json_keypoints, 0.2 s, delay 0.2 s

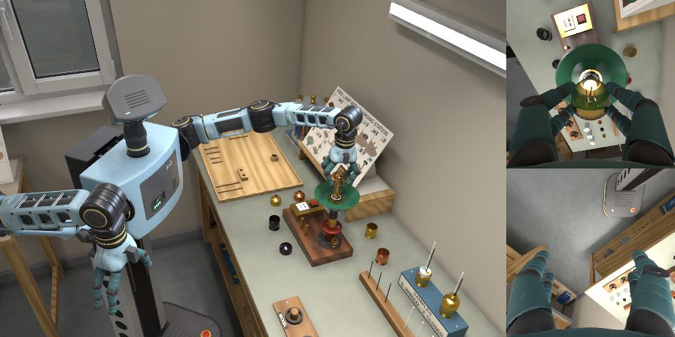R 271 -390 423, 0 0 -100, 0 100 0, 112, tips 19 -66 131, 19 66 131, -19 66 131, -19 -66 131. L 606 281 325, 0 0 -100, 90 43 0, 39, tips 19 27 131, 19 -28 131, -19 -28 131, -19 28 131. Base. Camera 754 -841 1175, -30 75 -59, 93 37 0
{"right": {"points": [271.6, -389.7, 543.4, 271.4, -455.4, 423.3, 271.3, -323.7, 423.5], "thumb": [18.6, -65.9, 131.2], "index": [18.6, 65.7, 131.2], "middle": [-18.6, 65.7, 131.2], "ring": [-18.6, -65.7, 131.2]}, "left": {"points": [606.5, 280.5, 445.2, 633.1, 293.3, 325.2, 579.7, 268.1, 325.2], "thumb": [18.7, 27.4, 130.6], "index": [18.6, -27.8, 130.6], "middle": [-18.6, -28.3, 130.8], "ring": [-18.6, 28.4, 130.8]}, "base": [0.0, 0.0, 0.000]}

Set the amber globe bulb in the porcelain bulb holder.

{"right": {"points": [271.4, -389.7, 543.5, 271.3, -455.4, 423.4, 271.2, -323.7, 423.6]}, "left": {"points": [605.8, 280.9, 439.1, 625.6, 290.5, 319.1, 585.5, 271.7, 319.2], "thumb": [18.7, 26.4, 130.8], "index": [19.6, -24.5, 129.8], "middle": [-17.6, -25.2, 130.7], "ring": [-17.6, 24.2, 129.9]}, "base": [0.1, -0.1, 0.000]}
